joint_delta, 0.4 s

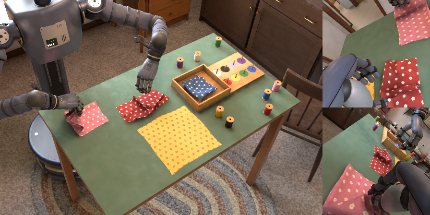R joints 41 41 -35 115 92 -75 -35, 441 -87 93, 3 24 -97, 5 97 24, 0, tips 14 40 125, 22 50 126, 5 51 126, -13 47 122, -28 49 109. L joints 56 54 -39 104 90 -82 -24, 515 224 134, 0 0 -100, -43 90 0, 40, tips 15 -19 124, 21 -75 125, 4 -74 125, -12 -75 121, -28 -78 109. Torso joints 640. Base. Camera 1464 -439 1310, -51 42 -75, 59 81 4

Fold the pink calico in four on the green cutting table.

R588432409491409431596500t505534483i497480490m500489494r500500500l500501500 L500500500500500500500501t500500500i500500500m500500500r500500500l500500500 B500500500
